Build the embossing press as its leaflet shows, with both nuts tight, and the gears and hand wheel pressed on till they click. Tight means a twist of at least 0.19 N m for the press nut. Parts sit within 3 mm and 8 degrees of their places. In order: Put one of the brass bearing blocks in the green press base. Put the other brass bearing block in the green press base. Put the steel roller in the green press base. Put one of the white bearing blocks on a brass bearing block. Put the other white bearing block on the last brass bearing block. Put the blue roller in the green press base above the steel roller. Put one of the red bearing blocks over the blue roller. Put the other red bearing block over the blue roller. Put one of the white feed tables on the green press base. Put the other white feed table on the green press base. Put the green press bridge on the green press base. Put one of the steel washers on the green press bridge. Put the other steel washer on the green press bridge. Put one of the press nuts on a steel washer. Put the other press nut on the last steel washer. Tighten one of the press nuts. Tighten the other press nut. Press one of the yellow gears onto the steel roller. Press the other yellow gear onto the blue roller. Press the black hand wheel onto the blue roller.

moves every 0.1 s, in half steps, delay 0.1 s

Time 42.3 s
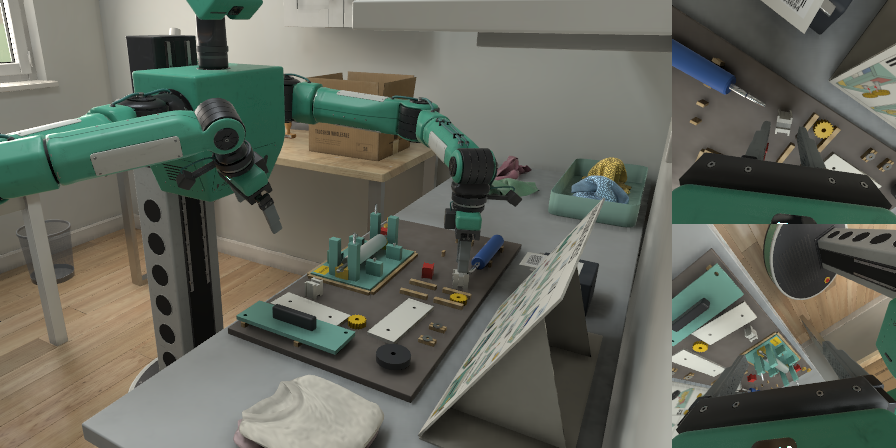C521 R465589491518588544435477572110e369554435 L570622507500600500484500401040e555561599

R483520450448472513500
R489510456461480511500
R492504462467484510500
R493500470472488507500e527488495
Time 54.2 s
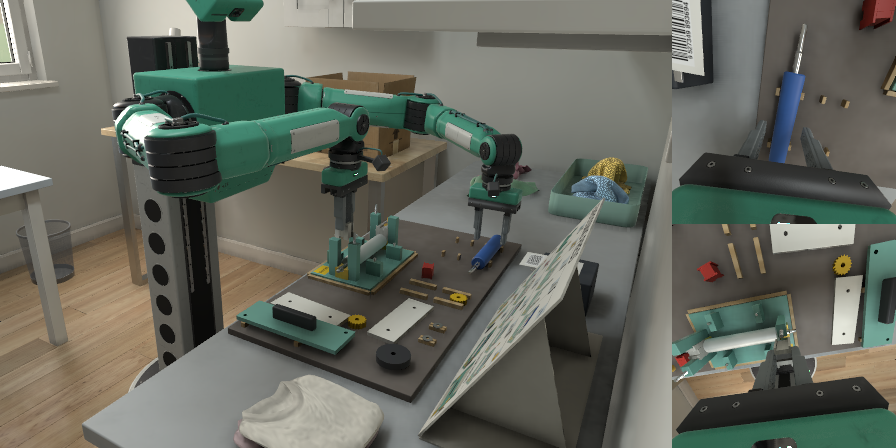C521 R507602511500600500449500414022e446549442 L595623544500600500414500551051e563562632

R499506498499500498500
R497508499
R498510501
R498510501
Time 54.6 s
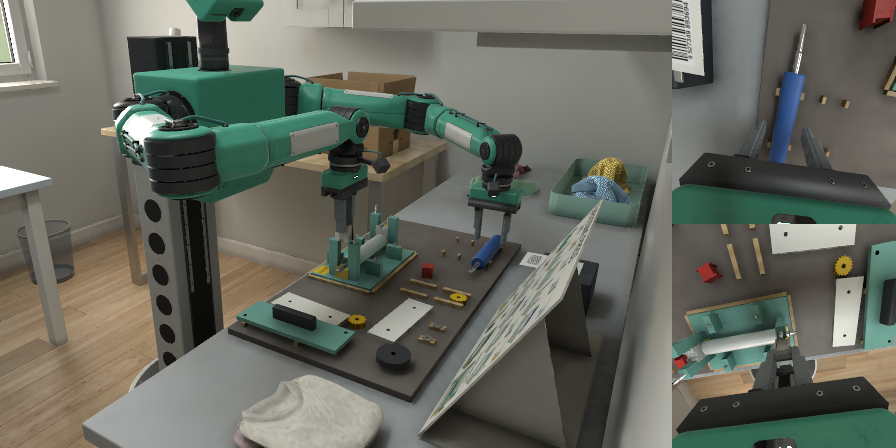C521 R507603511501600499449500414022e445549442 L595623544500600500414500551051e563562632

R498508501
R498504501
hold
hold
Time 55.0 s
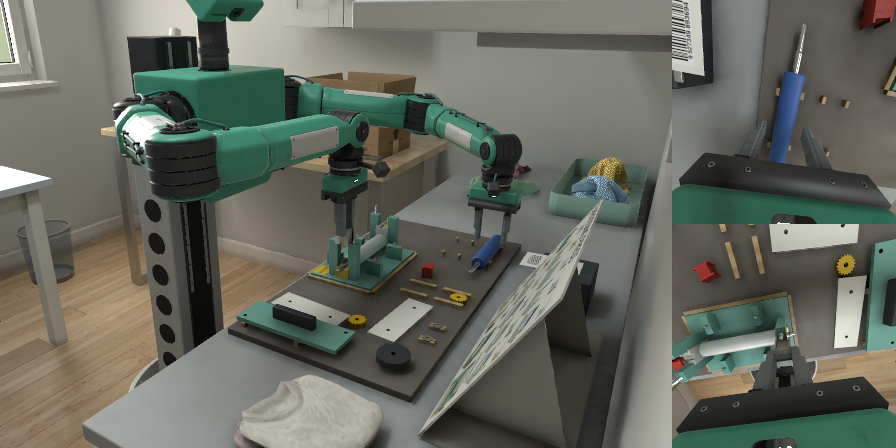C521 R507605511501600499449500414022e446550442 L595623544500600500414500551051e563562632

R498518501 L496518502e498504492
R498538501 L496538502502502499500
R498550501 L496544502
R498552501 L498538501
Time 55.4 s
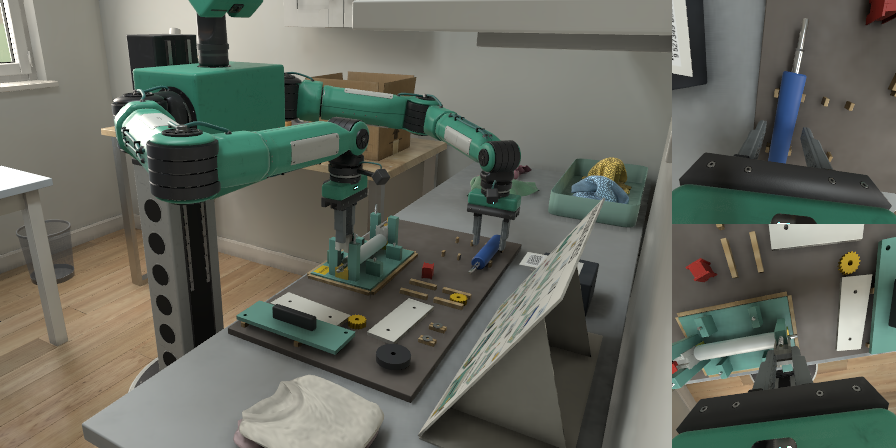C521 R507610511501600499449500414022e446551442 L595628544500600500414500551051e562563632

R498542501 L498518501499500498500
R498530501
R498516501
L499498503
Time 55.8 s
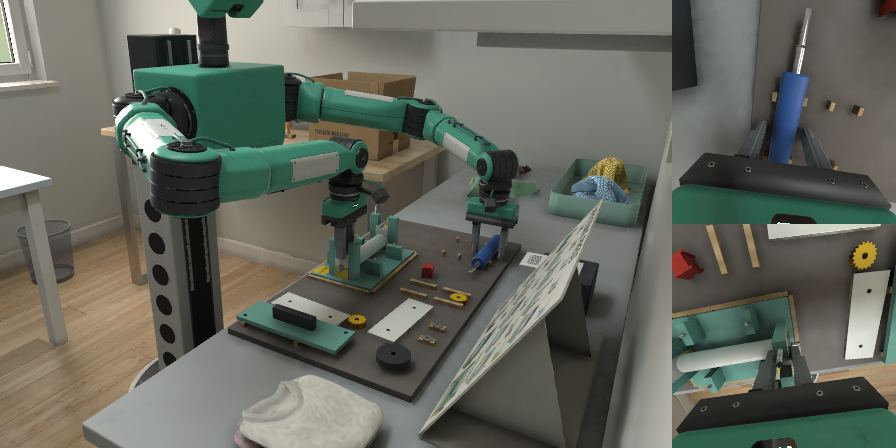C521 R507619511501600499449500414022e446557442 L594631544501600500414501551051e562566631

hold
R500500500500500500510 L498500501500500500460
L498498501500500500460
R498500501 L498498501500500500460
